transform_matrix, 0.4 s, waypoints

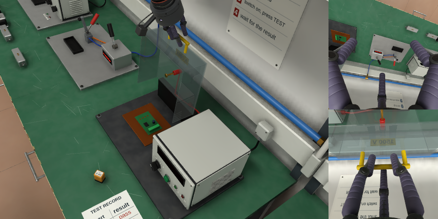R 630 -616 344, 30 -30 -91, 29 93 -21, 34. L 574 -78 528, 0 0 -100, 0 100 0, 102. Camera -152 -700 861, 67 10 -73, 19 -98 5
right matrix: -0.909 0.290 0.299 0.630 0.200 0.933 -0.299 -0.616 -0.365 -0.212 -0.906 0.344; gripper: 0.034
left matrix: -1.000 0.000 -0.002 0.574 0.000 1.000 0.002 -0.078 0.002 0.002 -1.000 0.528; gripper: 0.102

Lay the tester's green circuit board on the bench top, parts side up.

right matrix: -0.903 0.344 0.258 0.587 0.272 0.922 -0.276 -0.577 -0.333 -0.179 -0.926 0.380
left matrix: -1.000 0.000 -0.001 0.573 0.000 1.000 0.001 -0.077 0.001 0.001 -1.000 0.529
